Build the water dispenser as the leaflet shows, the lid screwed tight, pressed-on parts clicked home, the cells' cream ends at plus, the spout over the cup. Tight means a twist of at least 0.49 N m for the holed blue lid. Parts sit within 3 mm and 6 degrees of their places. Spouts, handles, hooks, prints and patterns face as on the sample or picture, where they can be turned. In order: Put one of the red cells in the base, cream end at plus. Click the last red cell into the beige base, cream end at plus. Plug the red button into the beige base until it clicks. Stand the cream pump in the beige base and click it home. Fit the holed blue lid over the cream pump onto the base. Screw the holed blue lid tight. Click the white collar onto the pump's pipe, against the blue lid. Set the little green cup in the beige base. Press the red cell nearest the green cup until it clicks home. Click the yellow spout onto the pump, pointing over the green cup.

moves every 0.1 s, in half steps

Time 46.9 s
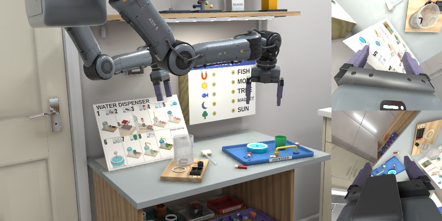C511 R583568595498598517403494522094e505520541 L496578702515599495461501408094e434534634

hold
B500499501
B499497504
B499495507
B499493510
B498492512
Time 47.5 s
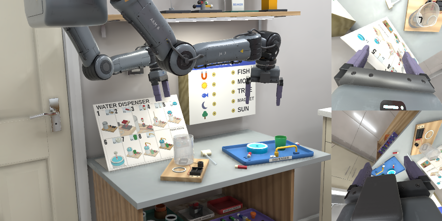C511 R582568596497598517402494520094e506520540 L494578702516599495462501407094e433534632

B498492511
B499493509
B499495506
B500498503
hold
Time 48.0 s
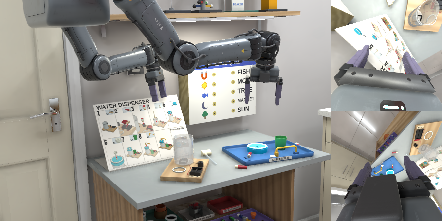C511 R582568597497599517402494517094e508520540 L490579700516599496465501406094e432534629

B500500501
hold
B500499501
B500498502
B499497503
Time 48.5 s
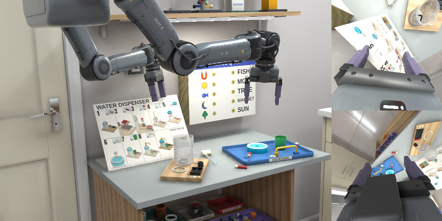C511 R582568598497598517402494517094e508520540 L490578701516599496466501406094e432534629

B499497503
B499498503
B500498504
B500497505
B499496505
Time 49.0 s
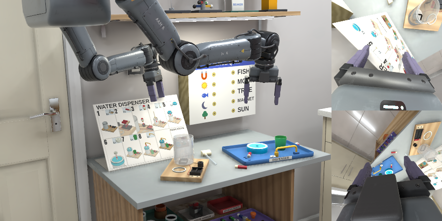C511 R582568599496598517401494515094e508520539 L488578700516599496467501406094e431534628

B499496505
B499496505
B499496505
B499496506
B499496506
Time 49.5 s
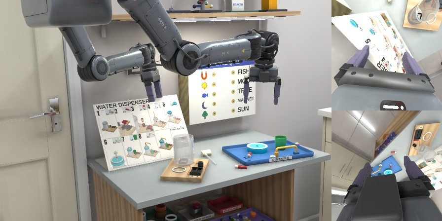C511 R581568600496598517401494513094e509520539 L486578699516599496469501405094e430534625

B499495507
B499495507
B499495507
B499495507
B499495507
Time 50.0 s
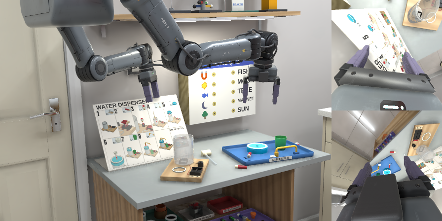C511 R581568601496598517401494510094e510520538 L483578698516599497471502404094e429534623

B499495507
B499495507
B499495507
B499495507
B499495507
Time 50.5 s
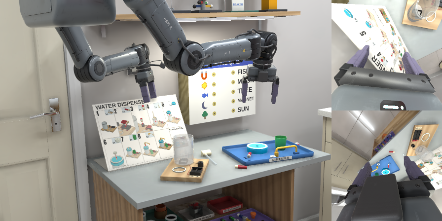C511 R580568603495598517400494508094e512520538 L479578697516599497474502403094e428534620

B499495507
B499495507
B499495507
B499495506
B499495506
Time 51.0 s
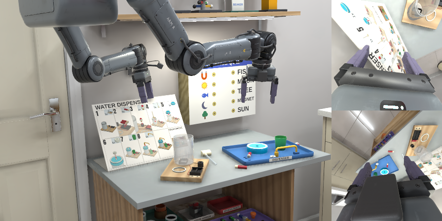C511 R580568604495598516400494505094e513520538 L476578695516599498477501403094e427534617

B499495506
B500496506
B500496506
B499496505
B499497505
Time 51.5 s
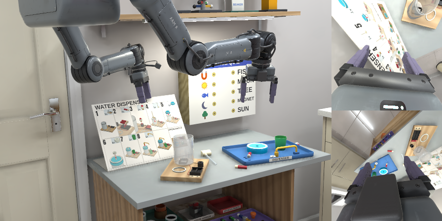C511 R580568605494598516400494503094e514520537 L474578694516599498479501402094e426534615

B499497504
B499497504
B500497504
B500498503
B500498502
